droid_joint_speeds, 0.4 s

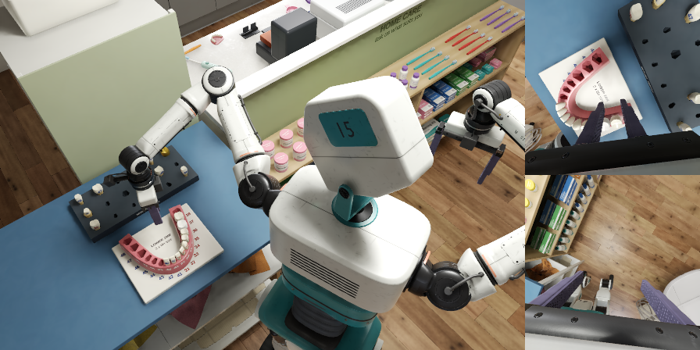R joints 131 35 -103 98 -56 97 -119, 412 -155 293, 0 0 -100, 0 -100 0, 128. L joints 125 45 70 120 71 72 -25, -66 555 117, -1 -1 -100, 62 79 -2, 36. Torso joints 389. Base. Camera -471 -140 1235, 50 35 -79, 54 -84 -4

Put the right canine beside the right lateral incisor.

[0.00, 0.00, 0.00, 0.00, 0.00, 0.00, 0.00, 0.00, -0.22, -0.15, 0.39, -0.64, -0.04, 0.11, 1.21, 0.72, 0.000, 0.000, 0.000, 0.000]
